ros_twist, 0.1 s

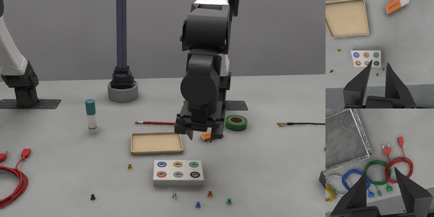R 398 -296 116, -7 3 -100, 2 100 3, 75. L 397 222 92, -1 -1 -100, 20 98 -1, 39. Camera 1019 147 474, -89 -1 -45, -2 100 0

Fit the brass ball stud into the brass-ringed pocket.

right_twist: {linear: {x: 0.000, y: 0.000, z: 0.000}, angular: {x: 0.00, y: 0.00, z: 0.00}}
right_gripper: {position: 0.075}
left_twist: {linear: {x: -0.010, y: -0.215, z: -0.063}, angular: {x: 0.02, y: 0.01, z: -0.66}}
left_gripper: {position: 0.026}
